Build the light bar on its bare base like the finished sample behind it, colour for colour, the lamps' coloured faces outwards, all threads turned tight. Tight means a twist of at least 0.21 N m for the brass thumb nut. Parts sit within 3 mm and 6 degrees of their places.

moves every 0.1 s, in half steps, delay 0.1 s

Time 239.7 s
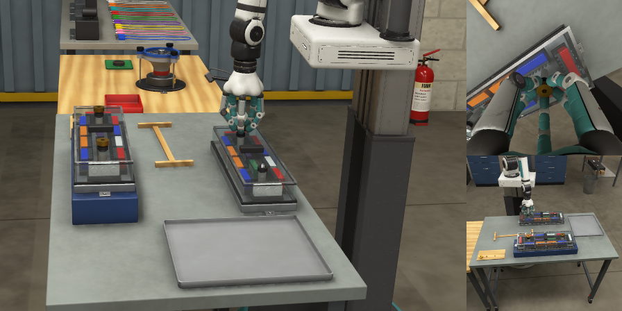C520 R513659738500600500599500515023t500481647i519494647m513516647r489516647l481494647e534498754

R501498502500606500500t500509495i489504493m492491493r507489493l513504492
R503498501500606500500t500511494i485505491m489488491r509486491l517505490
R503498501500606500500t500511494
R503496501498606501500r509486491l516506491
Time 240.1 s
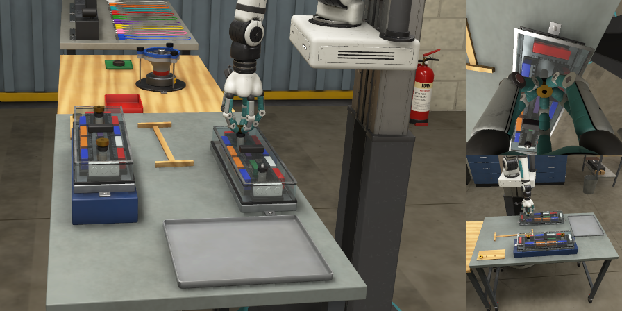C520 R513660738500600500581500441021t500482646i518494645m512515646r490515646l483494646e534498754

R501496502498604501500
R501498502500604500500
R503498501500606500500
R503496501500606500500
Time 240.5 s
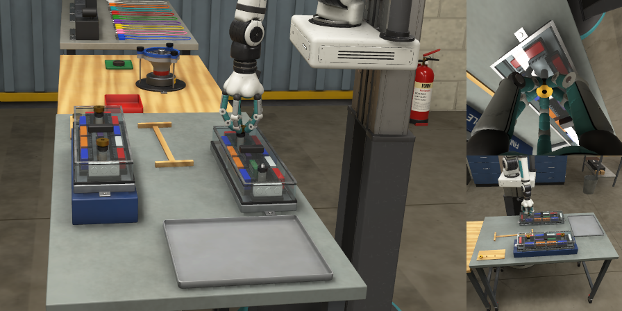C520 R513660738500600500516500401021t500482646i518494645m512515646r490515646l483494646e534498754

R501496502500606500500
R501498502498606501500
R501498502498606501500
R501496502500606500500
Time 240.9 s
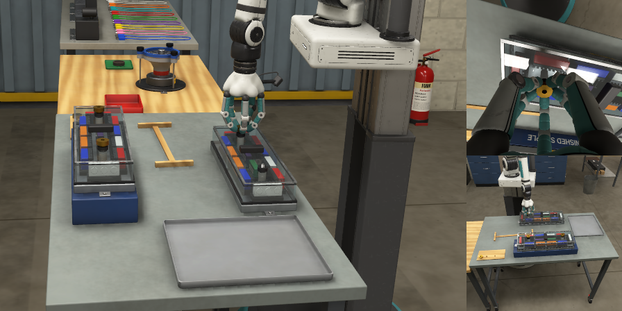C520 R513660738500600500441500420021t500482646i518494645m512515646r490515646l483494646e534498754

R501498502500606500500m488489491
R501498502498604501500
R501496502498604501500
R501498502500606500500
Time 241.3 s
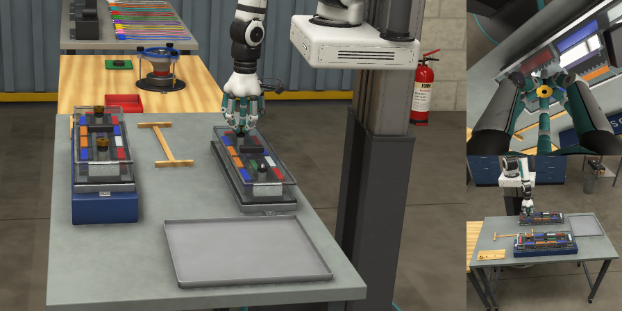C520 R513660738500600500401500485021t500482646i518494645m512515645r489515646l483494646e534498754

R501498502500606500500
R501496502498606501500
R501498502498606501500
R501498502500606500500
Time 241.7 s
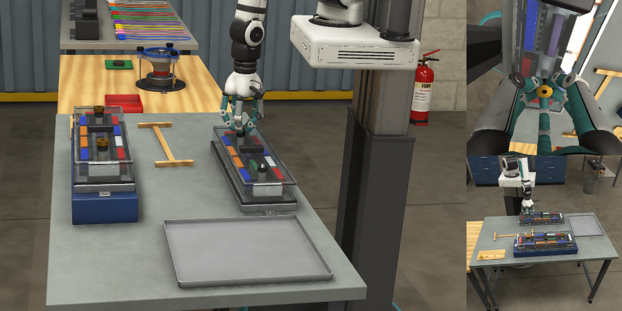C520 R513660738500600500420500560021t500482646i518494645m512515645r489515646l482494646e534498754

R501496502500604500500
R501498502500604500500
R501498502500606500500
R502496504500606500500
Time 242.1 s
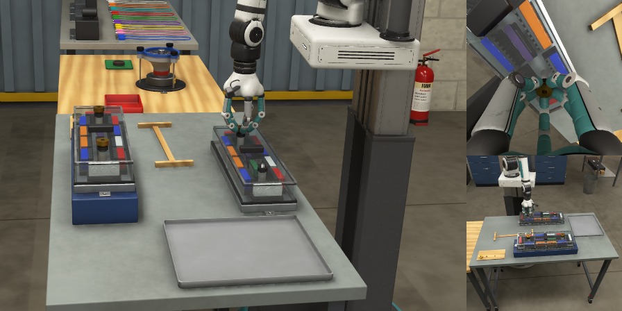C520 R513660738500600500485500599021t500482646i518494645m512515645r489515646l482494646e534498754

R502498504498606501500
R502498504500604500500
R502496504500578500500
R501498502500536500500i485504492m488489491r509486491l516508491
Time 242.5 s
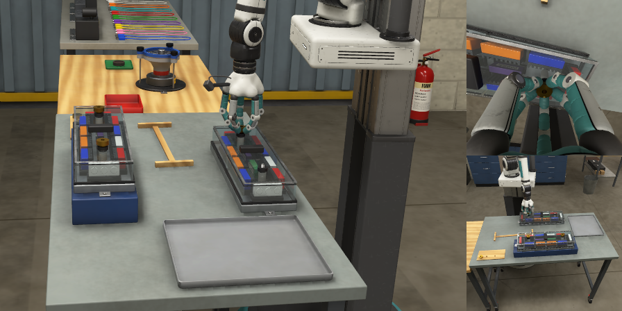C520 R513660738501600500558500582021t500482646i518494645m512515645r489515646l482494646e534498754

Rt500510495i488503494m489491493r507488493l513507493
Rt500507496i490502495m491493494r505490494l511506494
Ri491502495l511505494
R502498504501502502500t500503499i495501498m496497498r503495498l505502498
R502498504501504502500t500500501i499500500m500499500r501500500l501500500
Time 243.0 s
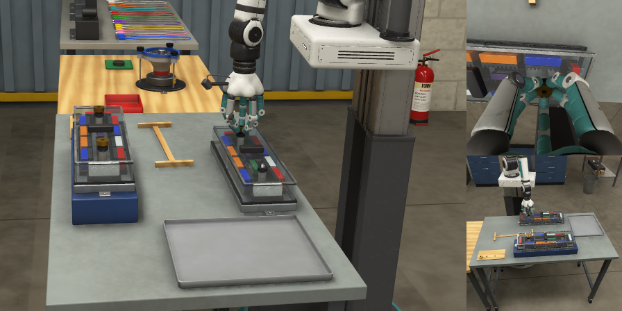C520 R513660738501600500564500576022t500482646i518494645m512516645r489515646l482494646e534498754

R503498501500504500500t500499500i501500500m501500500r500501500l500500499
R501498502500504500500l500500499
R501498502500476500500t500499499i501500499m500501499r499500499l499500499
R501498502500432500500r499501500l499500500
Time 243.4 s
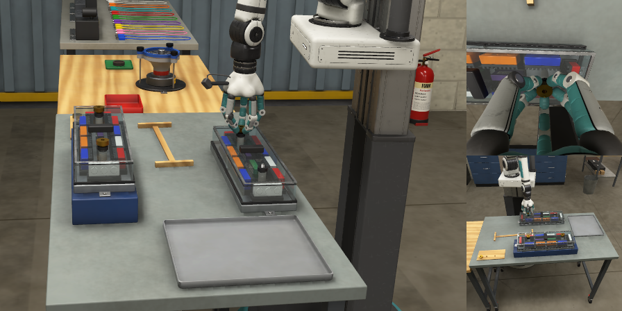C520 R513660738500600500567500574025t500480646i519494646m513516646r488517647l480493647e534498754

R501498502500404500500t500497500i503499500m501503500r498502500l497499500
R501498502500394500500m501502500r499503500
R501498502500394500500i501499500m500501500
R503498503500394500500t500499500i501499500
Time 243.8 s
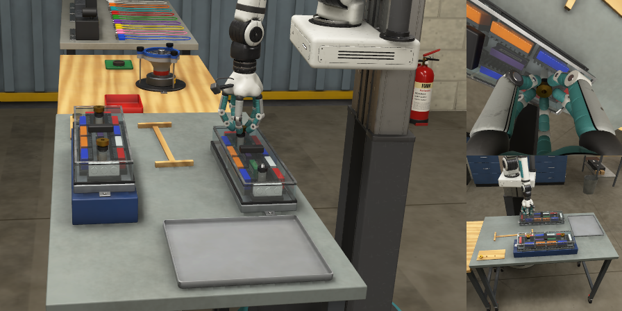C520 R513660738500600500510500599030t500478646i522493646m514518646r486519646l478493646e534498754

R503500503500394500500t500499500m500501501r499500500l499500500
R501500502500394500500t500499500i501500501m501501501r499500500
R501498502500394500500t500499500i501500501m501501501
R501498502500394500500
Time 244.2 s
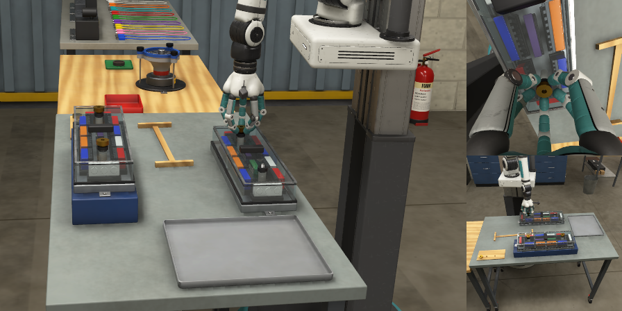C520 R513660738500600500436500577032t500476646i523493646m514519646r486520646l477492646e534498754

R502498504500394500500
R501498502500392500500
R503498501500392500500
R503498501500394500500
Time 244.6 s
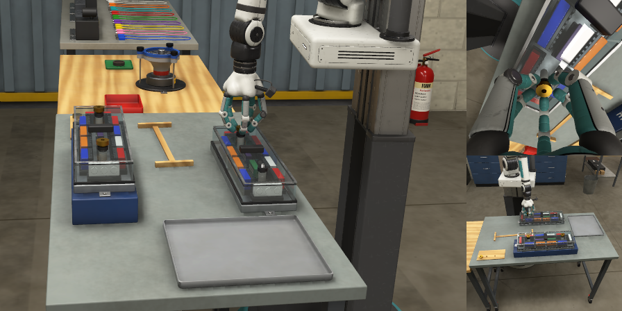C520 R513660738500600500400500508033t500476646i523493647m515520647r485520646l477492646e534498754

R502498504500394500500
R501498502500394500500
R501500502500394500500
R501500502500394500500
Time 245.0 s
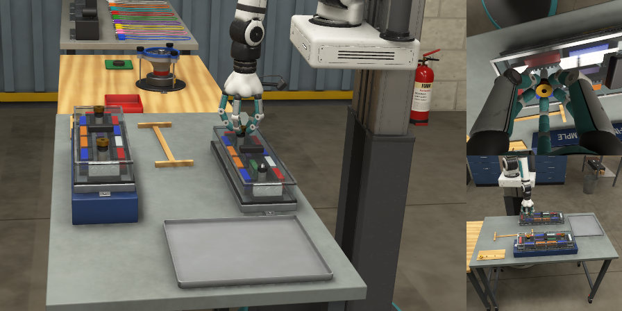C520 R513659738500600500424500435033t500476646i523493647m515520647r485520646l477492646e534498754

R501498502500394500500
R502498504500394500500
R502498504500394500500
R503498501500392500500
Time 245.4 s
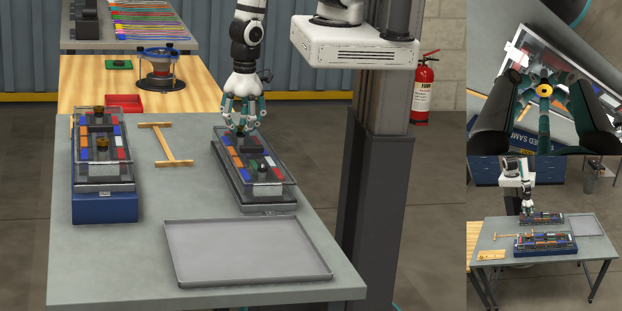C520 R513660738500600500493500400033t500476646i523493647m515520647r485520646l477492646e534498754

R503498501500392500500
R501498502501394502500
R501498502501394502500
R501500502500394500500
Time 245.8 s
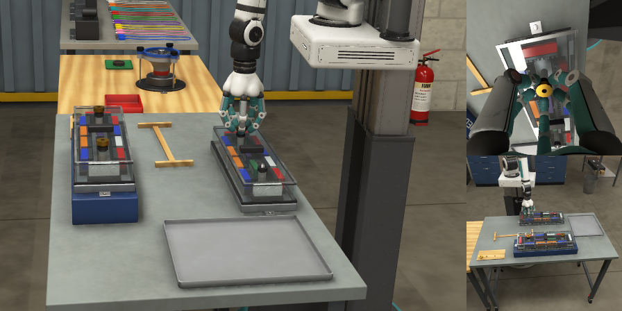C520 R513660738500600500567500426033t500476646i523493647m515520647r485520646l477492646e534498754

R502500504500394500500
R502498504500394500500
R503498501500394500500
R503498501500406500500
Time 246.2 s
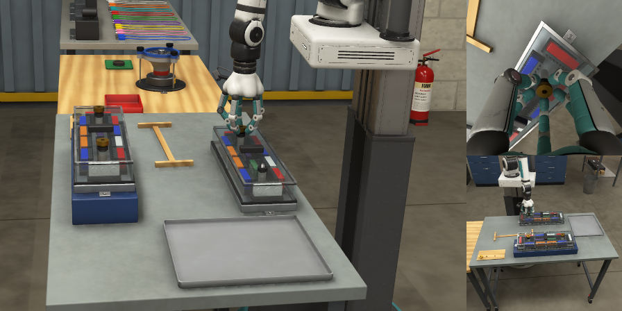C520 R513660738500600500600500496033t500476646i523493647m515520647r485520646l477492646e534498754

R501498502500446500500
hold
hold
Ri499500500m499500500
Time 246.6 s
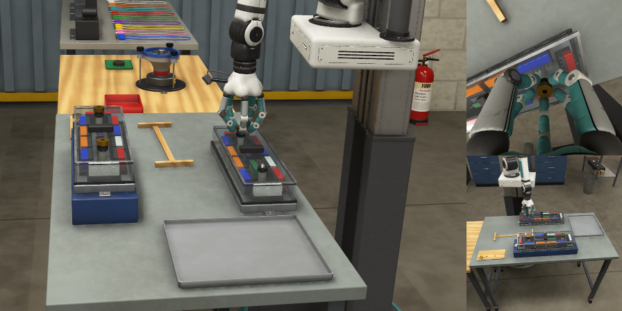C520 R513660738500600500592500538033t500476646i523493647m515520647r485520646l477492646e534498754

R503498503500504500500t500503500i496501500m497497500r502497500l504501500
R503498503500506500500t500504500i495501500m497496500r503497500
R501500502498514501500t500504500i495502500m497496500r503497500l505502500
R501500502498548501500t500504500i496501500m498496500r503496500l505502500
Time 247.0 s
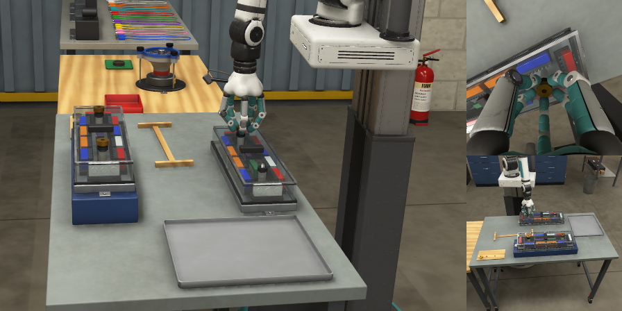C520 R513659738500600501593500536028t500478646i521493647m513518647r487518646l479493647e534498754

R501498502500584500500t500501500i497501499m498497499r501498499l502501499
R501498502500600500500t500504497i491503494m494493495r504493495l508502495
R501500502500604500500t500508495i485506491m490488491r508488492l514504491
R501498502500606500500t500510494i483507489m489486489r510487491l517504490
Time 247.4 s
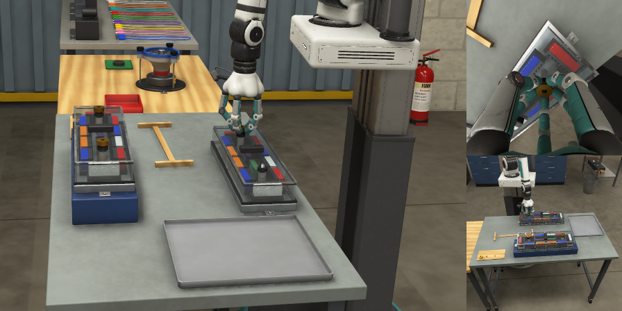C520 R513660738500600500599500485023t500481646i519493647m512515647r488516646l481495646e534498754

R501496502500604500500m489487490
R501496502498584501500
R501496502498556501500
R501496502500540500500t500507497i487506493m491490493r507491494l513502493
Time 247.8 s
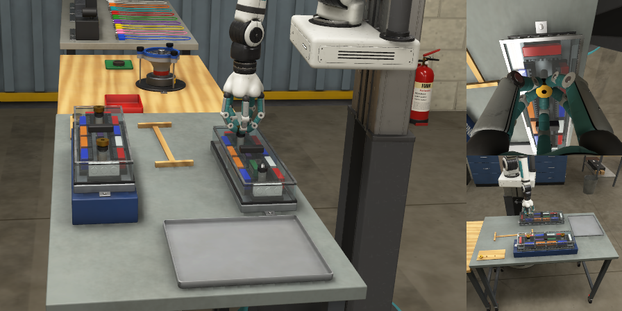C520 R513660738500600500564500423021t500482645i518493646m511514646r489515645l482495646e534498754

R500496500500536500500t500505497i489505494m492492494r506493495l511501494
R500496500500534500500
R501496502500534500500t500507497i487505493m491491494r507492495l512502494
R501496502500548500500t500509496i485506491m490489492r508490493l514503492
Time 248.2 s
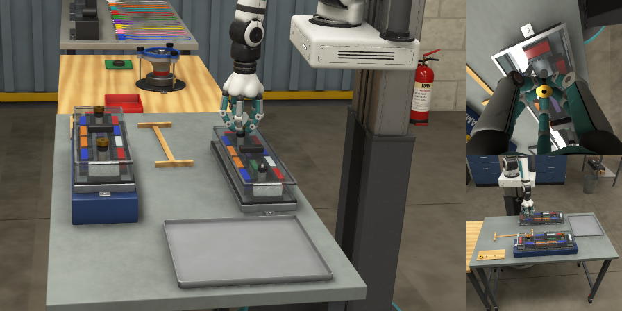C520 R513660738500600500539500408022t500481645i518493646m511515646r489515645l482494646e534498754

R501496502500576500500t500510495i483507490m489487491r510489492l516503491
R501496502500596500500t500506497i488505494m492492494r506493496l511502495
R501496502498604501500t500507497i487506493m491490493r508492495l513502494
R501496502498604501500t500509495i484506491m490488491r509490493l515503492
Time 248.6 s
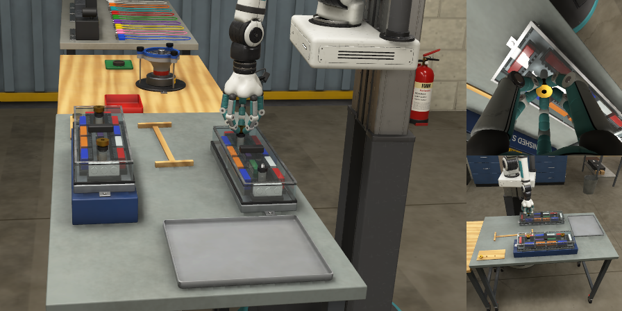C520 R513660738500600500488501401021t500481645i518493646m511515646r489515645l482495646e534499754

R501496502500604500500t500510495i483507490m489487491r510489492l516503491
R501496502500606500500
R501496502500606500500
R501496502500606500500m489488491
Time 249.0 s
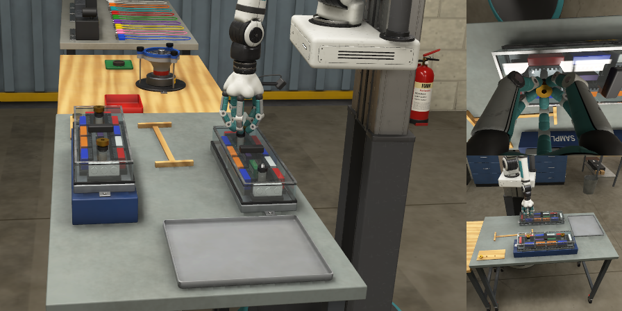C520 R513660738500600500422500438021t500481645i518493646m511514646r489515645l482495646e534498754

R501496502500604500500
R501496502498604501500
R501496502498606501500
R501496502500606500500
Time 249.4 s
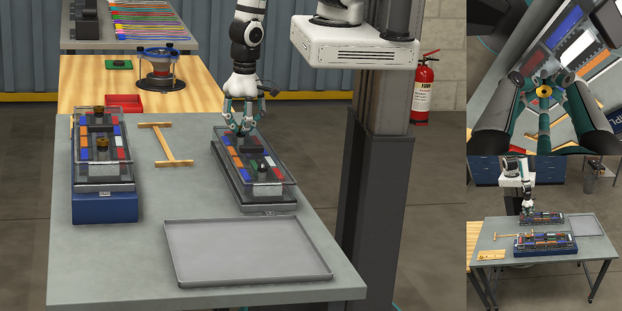C520 R513660738500600500401500511021t500481645i518493646m511514646r489515645l482495646e533499754

R501496502500604500500
R501496502500604500500
R501496502500606500500
R501496502500606500500
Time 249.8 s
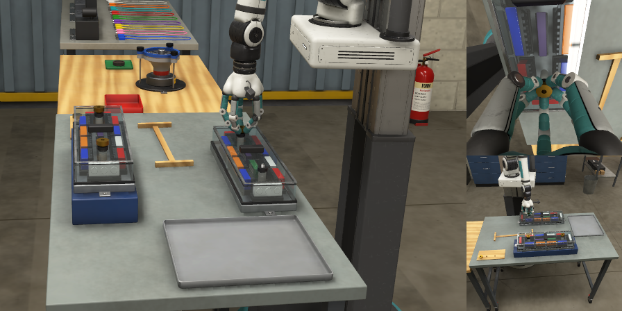C520 R513660738500600500438500578021t500482645i518493646m511514646r489515645l482495646e533499754

R501496502500604500500
R501496502500604500500
R501494502500606500500
R501494502501606502500l517502491
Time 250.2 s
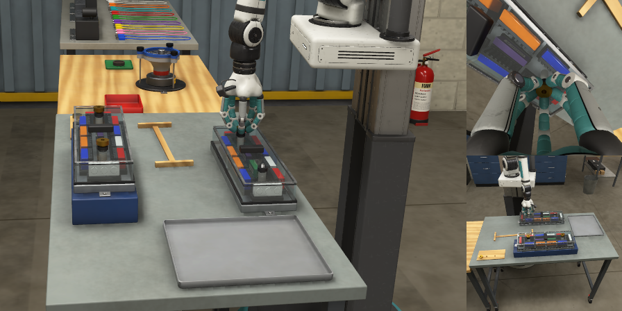C520 R513660738501600500511500599021t500482645i518494646m511515646r489515646l482495646e533499754

R503496501501586502500
R503494501498544501500
R501494502
hold
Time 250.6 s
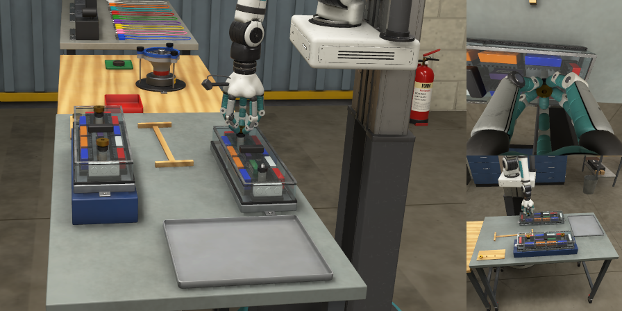C520 R513660738500600500565500576021t500482645i518494646m511515646r489515646l482495646e533499754

R501494502500500500500t500508495i486505492m491490492r509491493l514501492
Rt500509495i484505491m490488491r510490492l516501492
Ri483506490m489487490r511489491l517502491
Rt500505497i491503495m494493495r506494496l510501495
R503496501500504500500t500501500i499501500m499499500r501499500l501500500
R503496501500506500500t500499500i501500500m500501500r500501500l499500500
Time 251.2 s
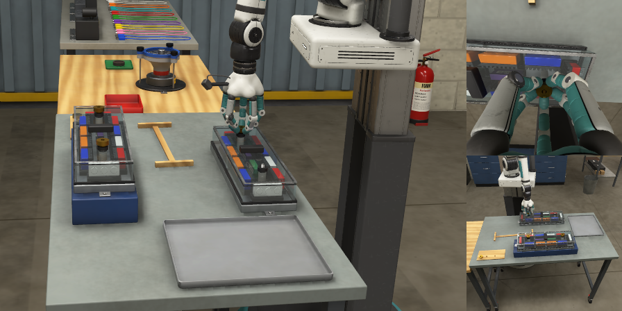C520 R513660738500600500565500576022t500481645i518493646m511515646r489516646l481495646e533499754

R501496502500504500500r499500500
R501496502500484500500t500499499i500500499m500500499r499500499l499499499
R503498503500440500500i501500499m500500499r499500499
R503498503500406500500t500497500i502499499m501502499r499502499l498499499
